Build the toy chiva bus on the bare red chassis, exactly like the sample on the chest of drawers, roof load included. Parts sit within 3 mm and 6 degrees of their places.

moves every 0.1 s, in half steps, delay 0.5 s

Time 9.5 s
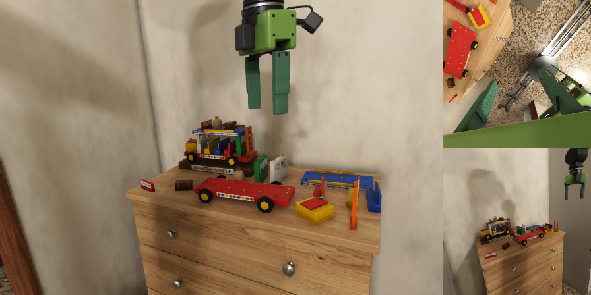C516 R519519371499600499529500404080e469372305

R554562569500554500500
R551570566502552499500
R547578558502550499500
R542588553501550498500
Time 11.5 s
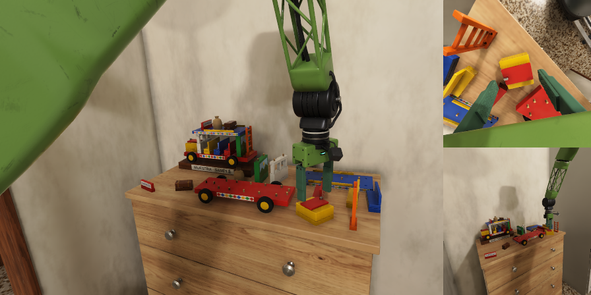C516 R554584415500600500412500453080e516423366

R508504473
R510518461
R510536459502502499500
R508546475
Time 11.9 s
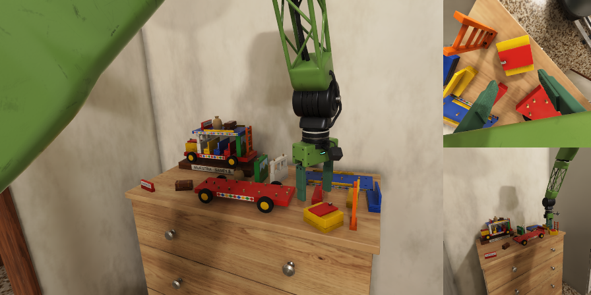C516 R554583415500600500412500453080e516423365

R504546489
R501536498
R500522500498500499470
R500508500
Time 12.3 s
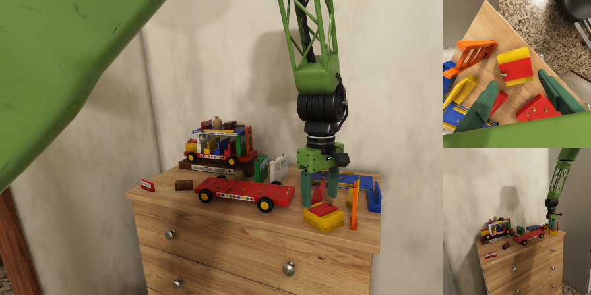C516 R556586409500600500412500453080e519423363

R500504500500500500500
hold
hold
hold
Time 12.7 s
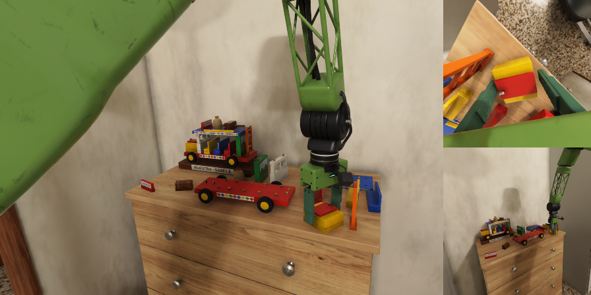C516 R557595406500600501411501454080e523428365

R499498502
R498482501500494500500
R495462503500488500500
R481440513500474500500
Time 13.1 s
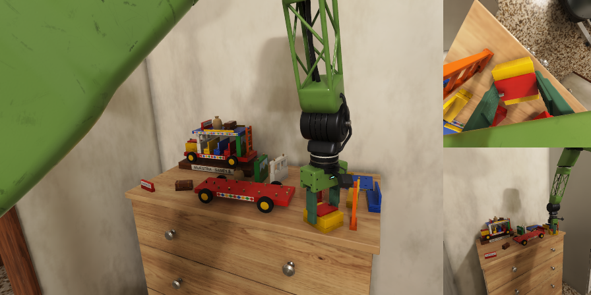C516 R557596406500600500411501454064e523429366

R465426527500460500500
R444436539500450500500
R433456548500444500500
R429478554500440500500
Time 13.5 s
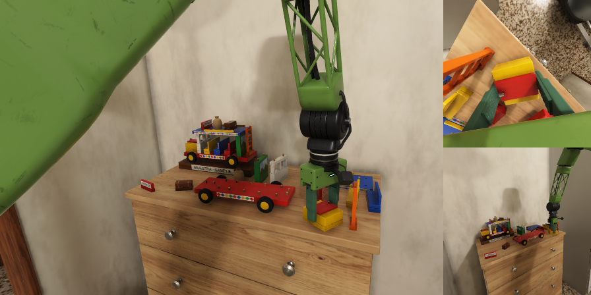C516 R556593406500600500413501451063e523428366

R427490553500438500500
R430496552500436500500
R432500550499436502500
R433500548499436502500
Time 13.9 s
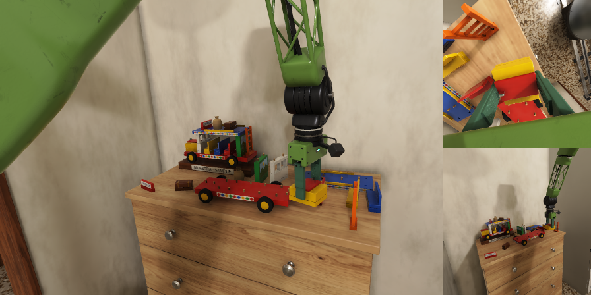C516 R547580413501600501433501426063e513419363

R433500546500436500500
R435500547500436500500
R435500549500436500500
R432500550500436500500
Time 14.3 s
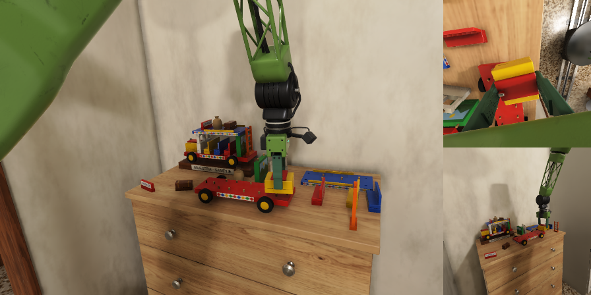C516 R532577425501600501475501403063e501417369

R430500552500436500500
R427502553500438500500
R425502554500440500500
R425504554500446500500
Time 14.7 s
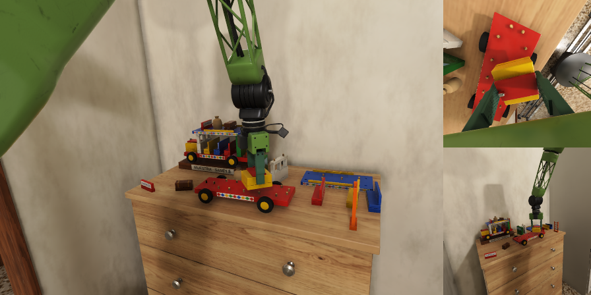C516 R517578435500600500525500403063e491418376

R430508552500454500500
R438512544502464501500
R451510535502474501500
R468510524500486500500
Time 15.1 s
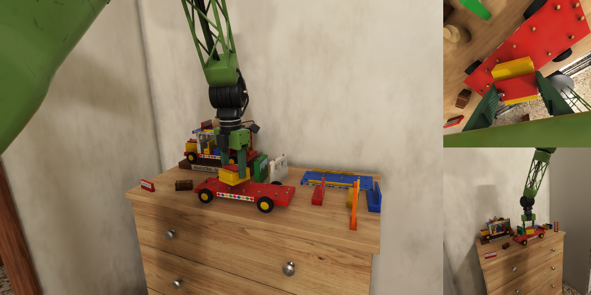C516 R501578447500600500567500426063e480420383

R483514514500492500500
hold
hold
hold
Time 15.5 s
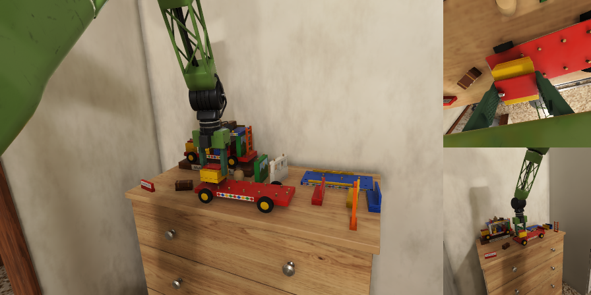C516 R487580458501600500587500451063e470424389

hold
R500500500
R499504502499500502500
R499508502
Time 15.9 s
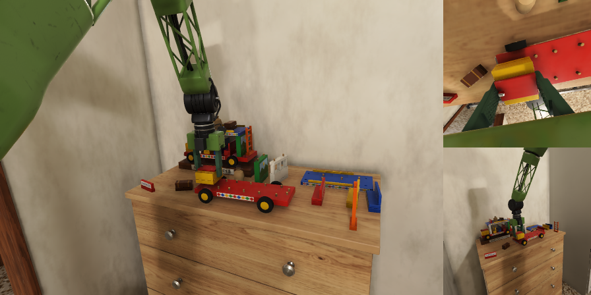C516 R483582460501600500590500456063e467427392

R499510502
R500508500500502500500
R500508500
R500510500
R500510500
